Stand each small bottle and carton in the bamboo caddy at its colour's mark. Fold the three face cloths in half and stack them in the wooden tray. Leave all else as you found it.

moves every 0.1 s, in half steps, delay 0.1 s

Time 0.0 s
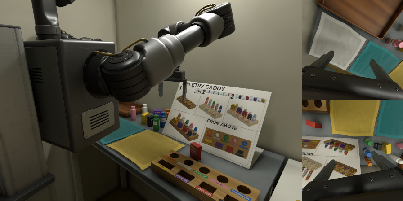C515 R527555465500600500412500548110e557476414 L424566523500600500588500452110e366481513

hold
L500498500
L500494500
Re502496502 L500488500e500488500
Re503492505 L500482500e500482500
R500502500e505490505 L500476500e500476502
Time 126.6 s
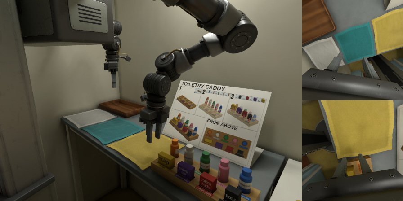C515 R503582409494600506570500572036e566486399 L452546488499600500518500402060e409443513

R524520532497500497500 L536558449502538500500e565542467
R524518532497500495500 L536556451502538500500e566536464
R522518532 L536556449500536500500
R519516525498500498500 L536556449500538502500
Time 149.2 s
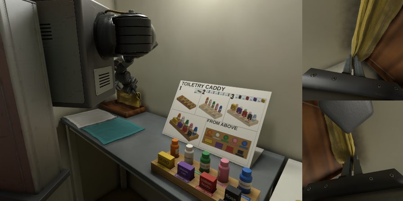C515 R473570561527564572547426548007e494489478 L441570591527564572453574452007e383499499

hold
hold
hold
hold
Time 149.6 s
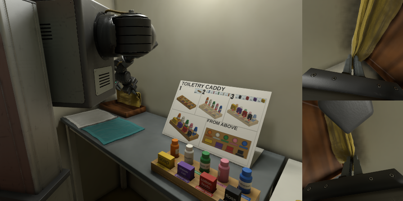C515 R473570561527564572547426548007e494489478 L441570591527564572453574452007e383499499

hold
hold
hold
hold
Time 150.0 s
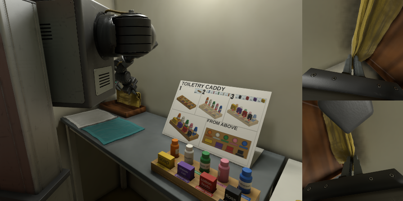C515 R473570561527564572547426548007e494489478 L441570591527564572453574452007e383499499

hold
hold
hold
R500506500 L500506500
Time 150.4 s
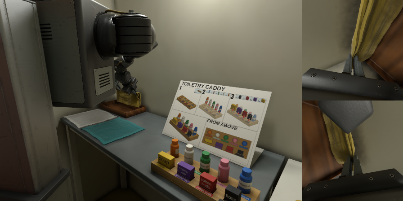C515 R473570561527564572547426548007e494489478 L441570591527564572453574452007e383499499

R500514500 L500514500
R500524500 L500524502
R502530500 L502528502
R500532498e504532499 L500534500500500500500
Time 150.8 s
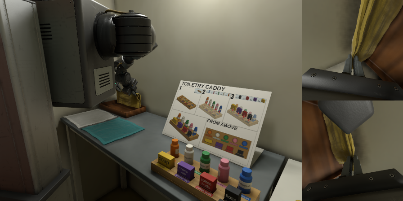C515 R473573561527564572547426548007e493491478 L441572592527564572453574452007e384502498

R497532493498502502500e507536497 L497532495500500502500
R490530488497502503500e498528498 L488530489497500503500
R484530482497500503500e496516499 L481528483497500503500
R478528479495498503500e494516499 L478528481495500505500
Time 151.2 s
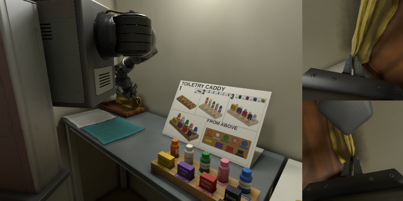C515 R473579560527565571548427548007e494498478 L440579591527565571452573451007e386506497

R478528479495500505500 L478528481495500505500
R480528479495500505500 L480528481495500505500
R482528478495500505497 L480528479497500505500
R482526478495500505505 L480526479495500505500
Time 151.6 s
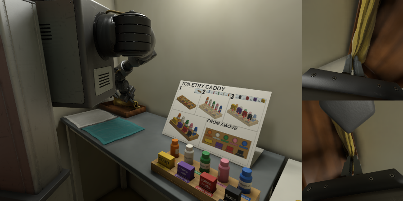C515 R468585556524568569550430551007e493501477 L436585587525568569450570449007e382507498

R481526477492500506500 L478526479494500507500
R479524477492500508500 L476524478492498508500e485508501
R479520477492500508500 L477522476492500510500e483510502
R479518477490500510500 L477520476490500510500e487502501
